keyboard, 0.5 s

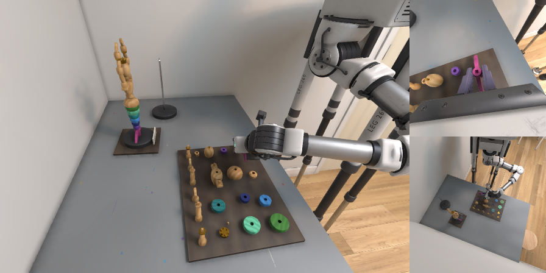R 152 438 522, -5 71 70, 100 0 6, 20. Base. Camera 495, 2 60 80, 100 -3 0

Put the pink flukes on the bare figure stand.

> a82 r42 w63 q5 x6
